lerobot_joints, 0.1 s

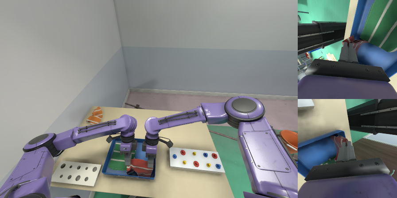R joints 101 15 60 108 -26 -78 6, 266 3 941, -57 2 -82, -82 3 57, 4. L joints 57 46 103 121 -36 -125 29, 269 119 943, -58 -2 -81, 81 -2 -58, 4. Torso joints 816. Base. Head 3 44. Camera 132 5 1536, 72 4 -70, 5 -100 0
{"right_j1.pos": 101.2, "right_j2.pos": 14.6, "right_j3.pos": 60.0, "right_j4.pos": 107.9, "right_j5.pos": -26.4, "right_j6.pos": -77.6, "right_j7.pos": 5.8, "right_grip.pos": 4, "left_j1.pos": 57.2, "left_j2.pos": 45.7, "left_j3.pos": 102.9, "left_j4.pos": 120.6, "left_j5.pos": -36.3, "left_j6.pos": -125.4, "left_j7.pos": 29.1, "left_grip.pos": 4, "t1.pos": 815.8, "forward.pos": 0.0, "left.pos": 0.0, "turn_left.pos": 0.0, "pan.pos": 3.1, "tilt.pos": 44.0}

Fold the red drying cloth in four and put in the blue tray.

{"right_j1.pos": 101.2, "right_j2.pos": 14.6, "right_j3.pos": 60.0, "right_j4.pos": 107.9, "right_j5.pos": -26.4, "right_j6.pos": -77.6, "right_j7.pos": 5.8, "right_grip.pos": 6, "left_j1.pos": 57.2, "left_j2.pos": 45.6, "left_j3.pos": 102.9, "left_j4.pos": 120.6, "left_j5.pos": -36.2, "left_j6.pos": -125.5, "left_j7.pos": 29.1, "left_grip.pos": 3, "t1.pos": 815.8, "forward.pos": 0.0, "left.pos": 0.0, "turn_left.pos": 0.0, "pan.pos": 3.1, "tilt.pos": 44.0}
